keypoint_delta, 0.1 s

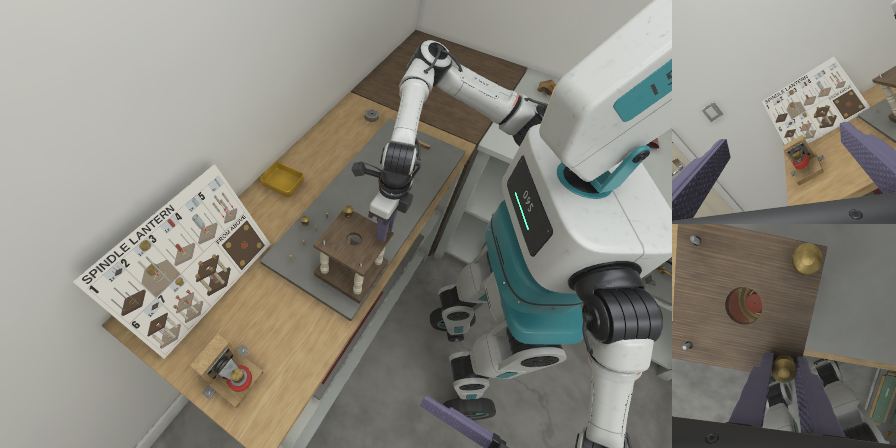R 137 816 557, 1 100 0, 53 0 85, 26. L 135 697 81, -83 7 55, 53 40 75, 128. Base. Camera 1012, 1 82 58, 100 -2 0

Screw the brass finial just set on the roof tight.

R499500501494500490507500510 L500500500 B500500500
